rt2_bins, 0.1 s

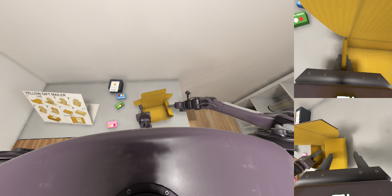R 410 -238 101, 30 51 -80, 14 -86 -50, 68. L 394 14 21, 52 9 -85, 17 -99 0, 9. Base. Camera 112 -7 843, 47 -3 -88, -7 -100 0

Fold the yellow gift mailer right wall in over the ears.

0 128 139 123 128 121 125 98 128 128 128 128 128 128 239 128 128 128
